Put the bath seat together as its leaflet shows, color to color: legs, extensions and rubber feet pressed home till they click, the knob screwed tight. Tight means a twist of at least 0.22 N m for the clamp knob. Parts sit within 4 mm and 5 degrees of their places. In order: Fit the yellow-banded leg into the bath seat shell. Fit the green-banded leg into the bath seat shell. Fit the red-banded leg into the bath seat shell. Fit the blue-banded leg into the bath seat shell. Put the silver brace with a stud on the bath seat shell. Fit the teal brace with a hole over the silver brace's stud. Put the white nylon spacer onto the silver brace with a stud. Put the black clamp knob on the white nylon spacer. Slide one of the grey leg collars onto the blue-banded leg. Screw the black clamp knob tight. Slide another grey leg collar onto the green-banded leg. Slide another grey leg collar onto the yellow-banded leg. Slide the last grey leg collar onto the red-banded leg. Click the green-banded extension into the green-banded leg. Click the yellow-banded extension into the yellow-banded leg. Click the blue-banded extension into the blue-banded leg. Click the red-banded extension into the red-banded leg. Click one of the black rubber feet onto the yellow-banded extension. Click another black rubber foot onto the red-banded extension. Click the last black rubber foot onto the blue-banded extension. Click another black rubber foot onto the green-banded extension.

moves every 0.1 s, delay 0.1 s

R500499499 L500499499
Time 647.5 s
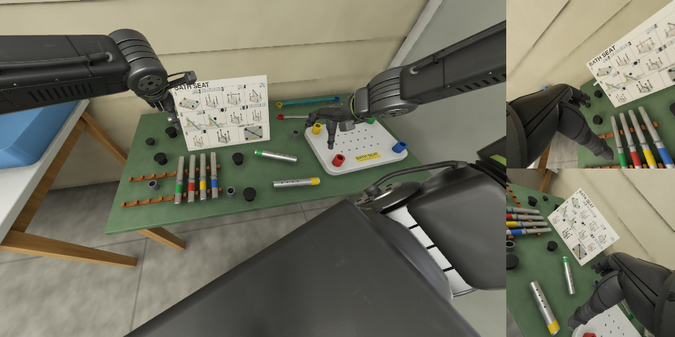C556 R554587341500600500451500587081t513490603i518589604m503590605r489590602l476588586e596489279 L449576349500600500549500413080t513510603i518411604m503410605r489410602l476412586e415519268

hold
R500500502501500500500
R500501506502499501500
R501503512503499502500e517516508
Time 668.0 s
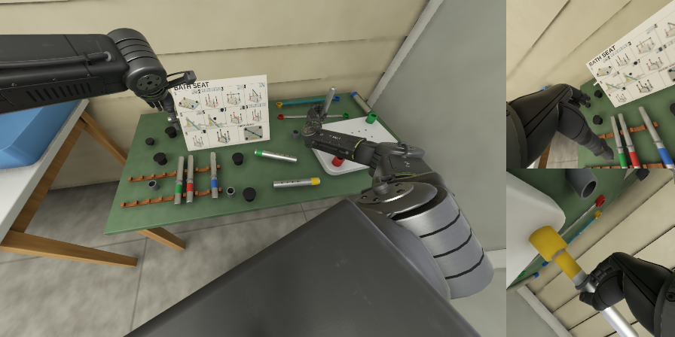C556 R587624415583497555446516583018t512524604i514555605m503554605r489553602l477551592e595585314 L449576349500600500549500413080t513510603i518411604m503410605r489410602l476412586e415519267

Rt501520493i502489497m500495498r500497499
Rt500499500i500499500m500499500r500499500
Ri499501500m500501500r500501500l500501500
Rt499499500i499501500m500502500r500502500l500502500
Rt499499500i499502500m500502500r500503500l500503500
Rt499498500i500502500m500503500r500503500l500504500
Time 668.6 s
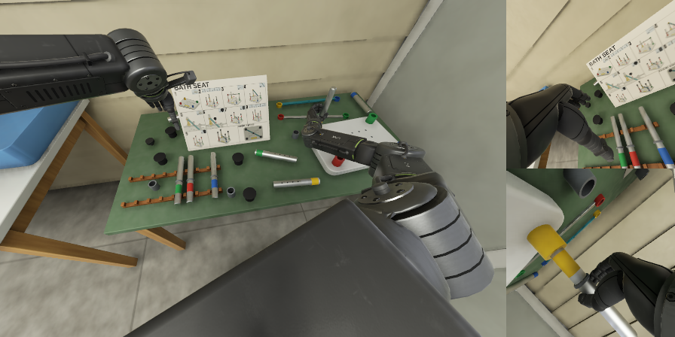C556 R587624415583497555446515583023t512521604i514558605m503557605r489555602l477554592e595584314 L449576349500600500549500413080t513510603i518411604m503410605r489410602l476412586e415519268

Rt500491500i501509500m500508500r500509500l499512500
Rt500490500i501510500m500509500r500511500l500513500
Ri501507500l500511500
Rt500497500i503502500m500504500l501506500
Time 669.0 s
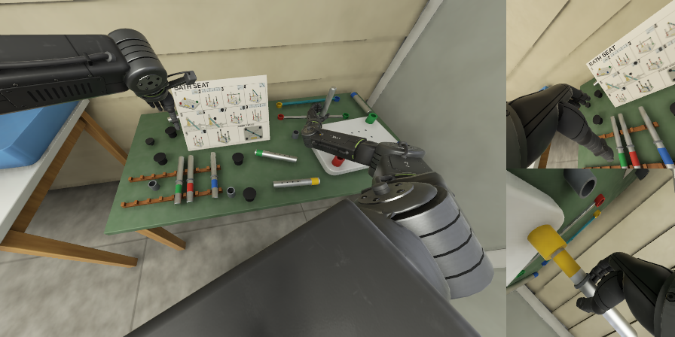C556 R587624415583497555446515583041t512513604i515567605m503565605r489565602l476566592e595585314 L449576349500600500549500413080t513510603i518411604m503410605r489410602l476412586e415519268

hold
hold
R495499496e499498502
R486499490
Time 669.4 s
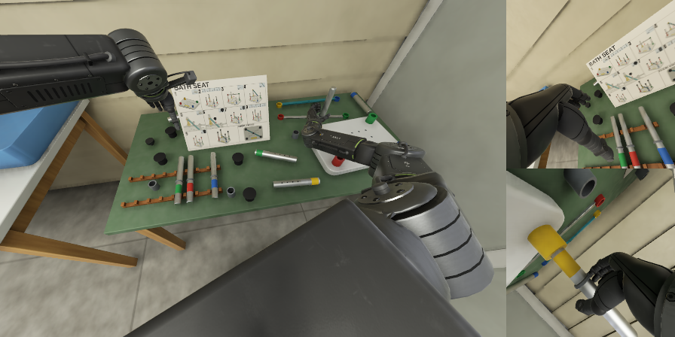C556 R586624415583497555446515583042t512512604i517567605m503567606r489567602l477569592e595584314 L449576349500600500549500413080t513510603i518411604m503410605r489410602l476412586e415519268

R476497484
R469494479
R468489479499499501500
R470483482498498502500
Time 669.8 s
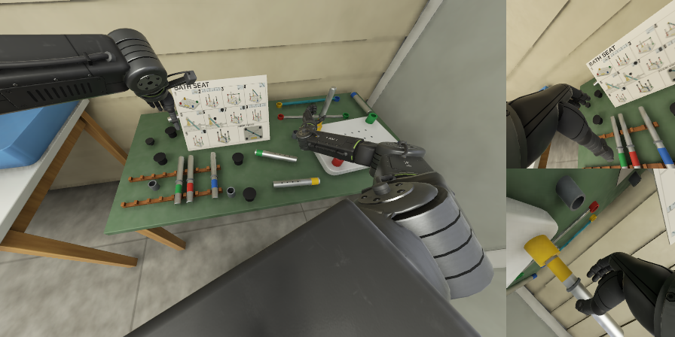C556 R579623410583497555446516582042t512512604i518567605m503567606r489567602l477569592e595584314 L449576349500600500549500413080t513510603i518411604m503410605r489410602l476412586e415519268

R472483489496495505500
R471487496494491509500
R469492502491487512500
R468495506490485513500
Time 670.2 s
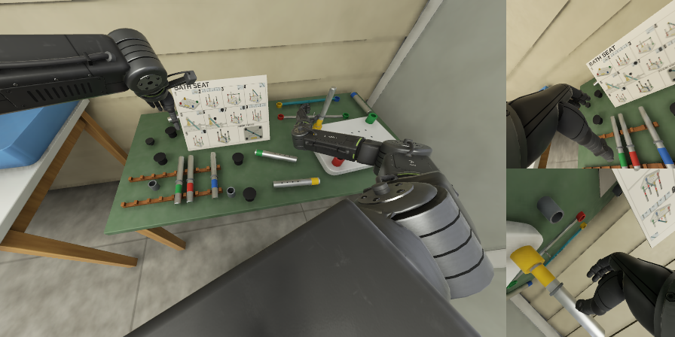C556 R570619408579507561438516577042t512512604i518567605m503567606r489567602l477569592e597582314 L449576349500600500549500413080t513510603i518411604m503410605r489410602l476412586e415519268

R471496507490486513500
R476497506492487511500
R484498503494491509500
R491498501497494505500
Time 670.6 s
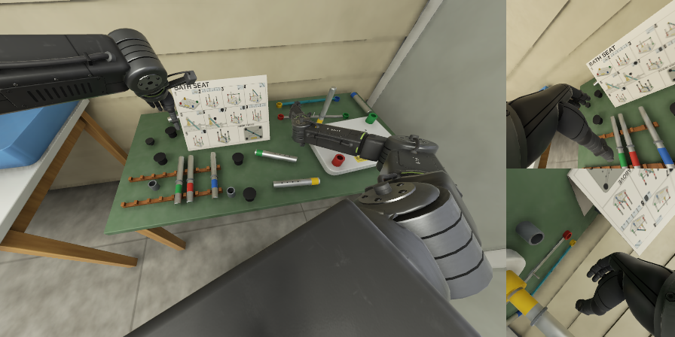C556 R561619411568522570427514566042t512512604i518567605m503567606r489567602l477569592e598579315 L449576349500600500549500413080t513510603i518411604m503410605r489410602l476412586e416519268

hold
hold
hold
hold
B503498500
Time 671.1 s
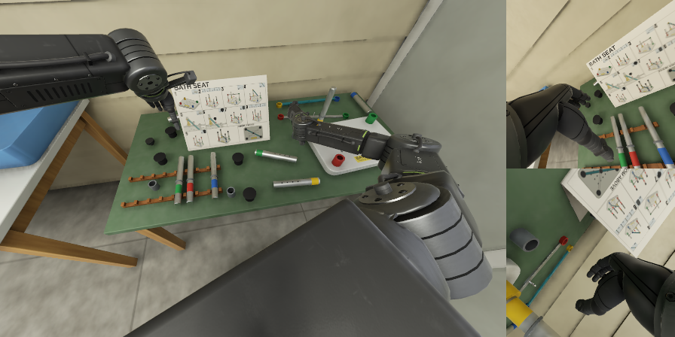C556 R560619411565524572425514564042t512512604i518567605m503567606r489567602l477569592e598579315 L449576349500600500549500413080t513510603i518411604m503410605r489410602l476412586e415519268

B511494499
B523488498
B535482497
B544477496
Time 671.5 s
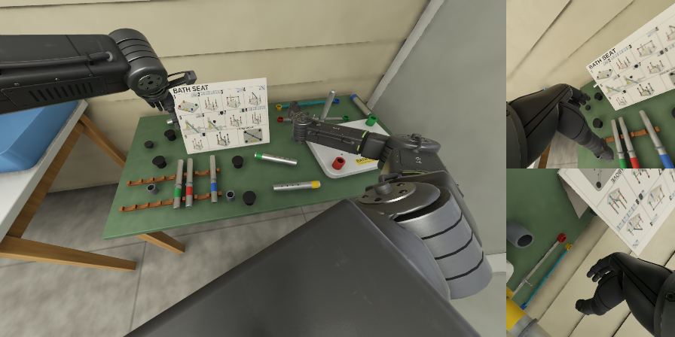C555 R560619412565524572425513564042t512512604i518567605m503567606r489567602l477569592e598579316 L449576350500600500549500413080t513510603i518411604m503410605r489410602l476412586e416520270

B550473496
B551472496
B549474496
B544477496
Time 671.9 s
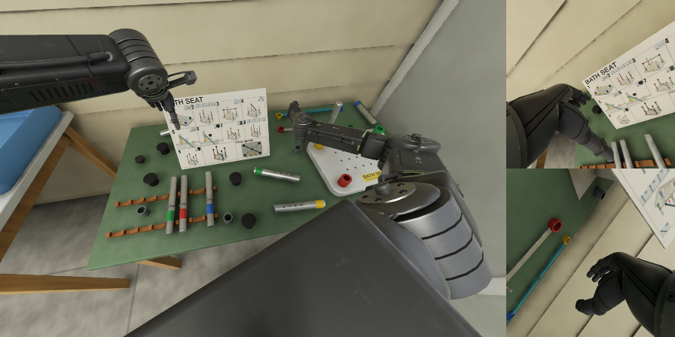C556 R560620411566524572425514564042t512512604i518567605m503567606r489567602l477569592e598578314 L449576349500600499549500413080t513510603i518411604m503410605r489410602l476412586e415519267

B536481497
B525487498
B512494499
hold
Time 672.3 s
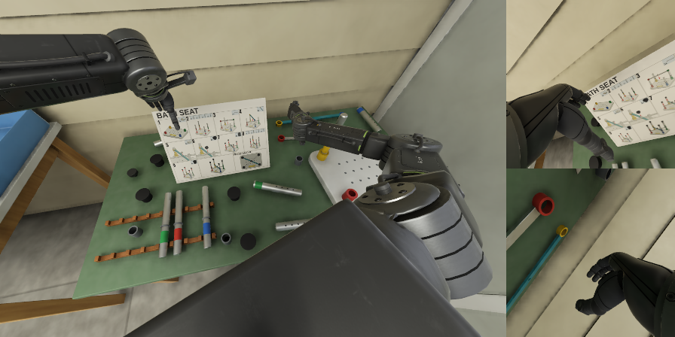C556 R560620410566524572425514564042t512512604i518567605m503567606r489567602l477569592e599578313 L449576348500600499549499413080t513510603i518411604m503410605r489410602l476412586e415519265

hold
hold
hold
hold
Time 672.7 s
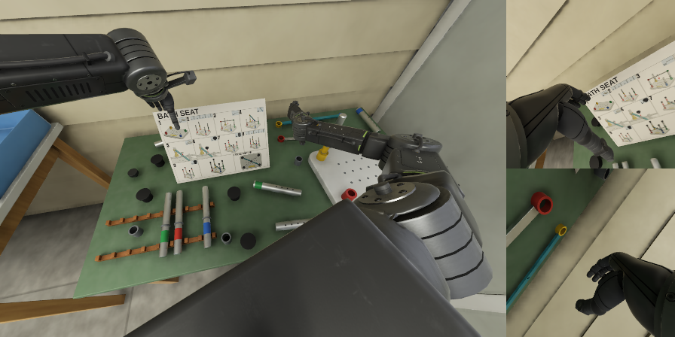C556 R560619411566524572425514564042t512512604i518567605m503567606r489567602l477569592e598579315 L449576349500600500549500413080t513510603i518411604m503410605r489410602l476412586e415519268

hold
hold
R496498485501497503500t500503500i500498500m500498500r500498500l500499500
R492499472503494507500t501506500r500497500l500497500
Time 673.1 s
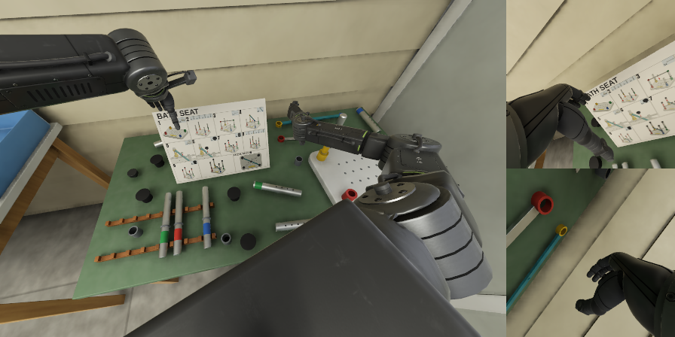C556 R560619411565524572424513564041t512512604i518566605m503567606r489566602l477569592e599578314 L449576349500600500549500413080t513510603i518411604m503410605r489410602l476412586e415519268

R482498459504489512500t501516498i500492499m500495499 L500500499
R474495453504486516500t500504500i500497500m500498500r500499500
R464492452504483518500t500497500i501500500
R458490453503482519500i500503500
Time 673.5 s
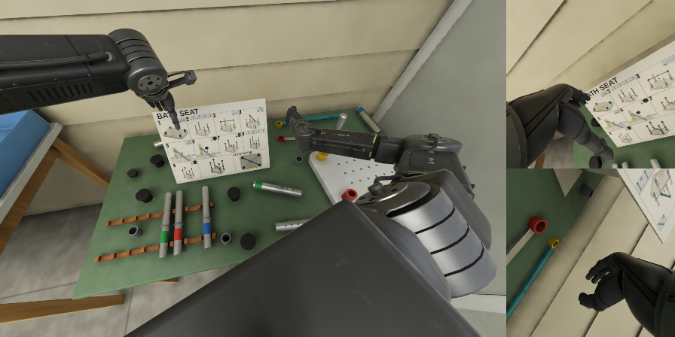C556 R553618398551529581416499554030t513520604i518562605m503563605r489564602l477566592e605574310 L449576349500600500549500413080t513510603i518411604m503410605r489410602l476412586e415519268

R452489455502481519500
R449488456501480518500
R447487456500479518500
R445486456499479518500
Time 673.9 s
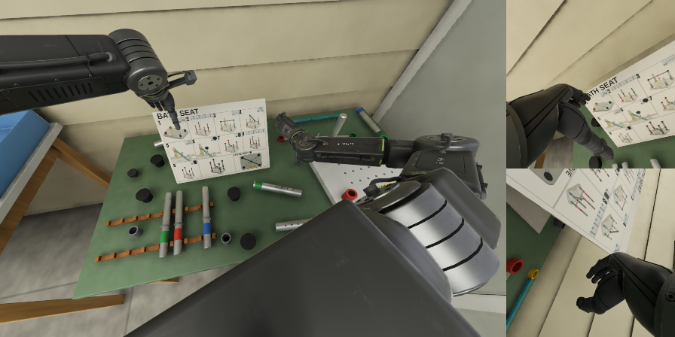C556 R535615384524536590408479533036t513515604i518564605m503564605r489564602l477566592e608572307 L449576349500600500549500413080t513510603i518411604m503410605r489410602l476412586e415519268

R444486455497479517500
R443486454496478516500e497507500
R442485452495478515500e495509501
R442485451494477514500e493511502
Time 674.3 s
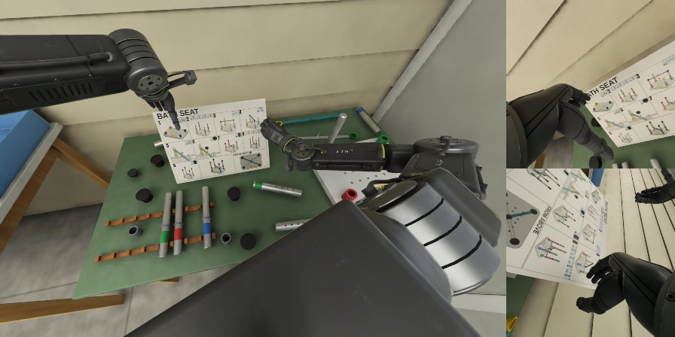C556 R519612372501542591407466516036t513515604i518564605m503564605r489564602l477566592e608573307 L449576349500600500549500413080t513510603i518411604m503410605r489410602l476412586e416519268

R443485450493477513500e491515502
R443486449492477512500e489518503
R445487448491478511500e487519504
R445487447490478510500e484519507
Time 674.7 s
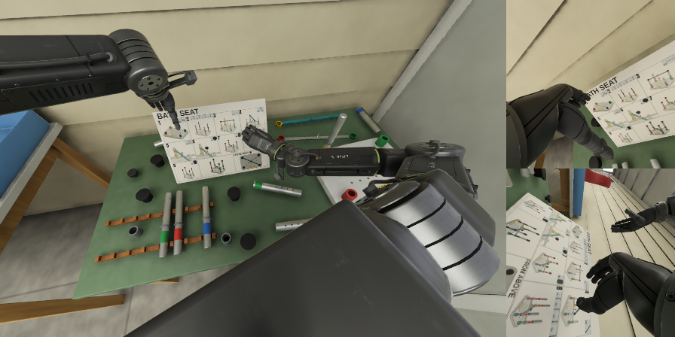C556 R501608356475547585411455499036t513515604i518564605m503564605r489564602l477566592e605578308 L449576349500600500549500413080t513510603i518411604m503410605r489410602l476412586e416519268

R447488445489478508500
R448489444489477506500
R449490442488477505500
R450491441487477503500
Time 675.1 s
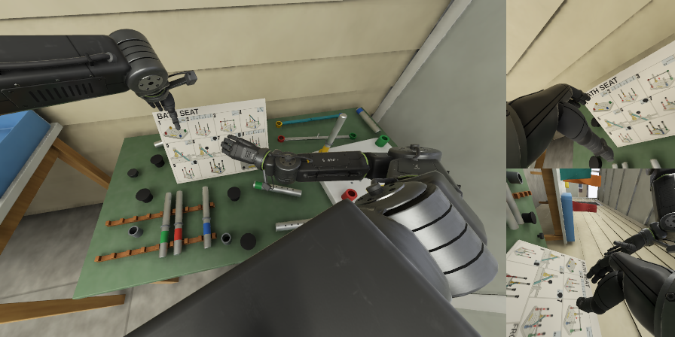C556 R485605340454554571416448485036t513515604i518564605m503564605r489564602l477566592e599584311 L449576349500600500549500413080t513510603i518411604m503410605r489410602l476412586e416519268

R451492440486477501500
R452493439485478499500
R453495438485478497500
R455497437484478494500
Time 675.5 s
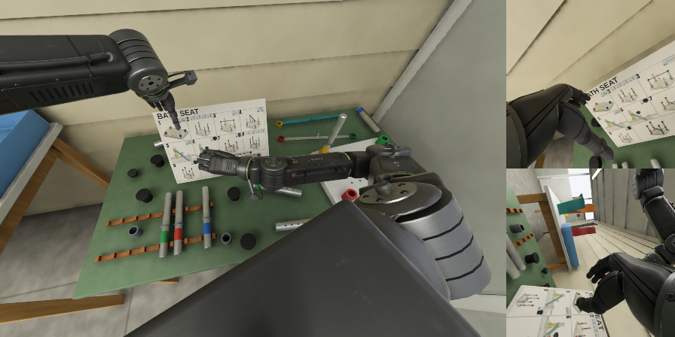C556 R470604321440563550421444475036t513515604i517564605m503564605r489564602l477566592e588588317 L449576349500600500549500413080t513510603i518411604m503410605r489410602l476412586e416519268

R457499438484479491500e444495534
R459502440484480488500e439491533
R461505443484482486500e435488531
R463507447485484483500
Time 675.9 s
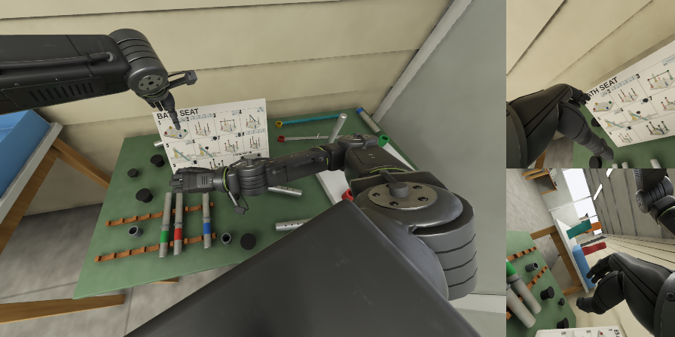C556 R455605300440577523421448467036t513515604i517564605m503564605r489564602l477566592e571587327 L449576349500600500549500413080t513510603i518411604m503410605r489410602l476412586e416519268

R465511452486487481500
R466514457487490478500
R467518465488493477500
R468522474490496475500
